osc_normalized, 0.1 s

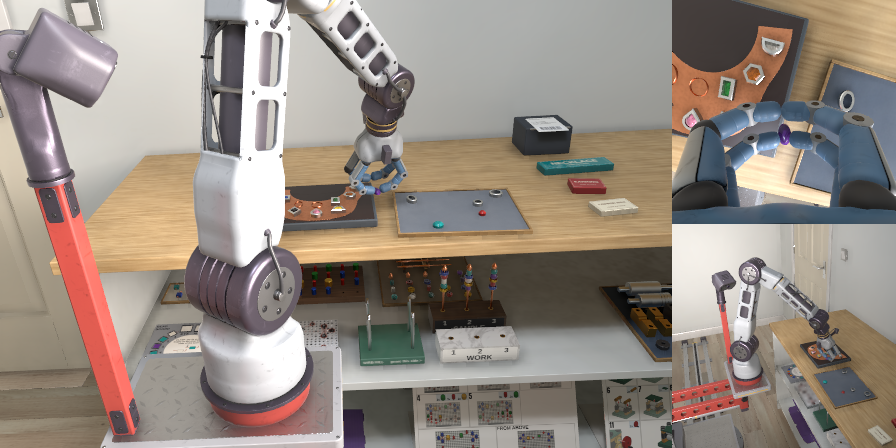R 724 -212 61, 32 9 -94, 26 -96 0, 0, tips 18 -10 128, 18 6 127, -18 13 131, -18 -12 130. Base. Camera -352 -149 518, 89 2 -45, -1 -100 -5

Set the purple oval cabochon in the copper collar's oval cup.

[0.035, 0.167, 0.001, 0.003, 0.000, -0.069, 0.99, 0.000, 0.000, 0.000, 0.000, 0.000, 0.000, 0.000, 0.000, 0.000, 0.000, 0.000, 0.000, 0.000, 0.000, 0.000]
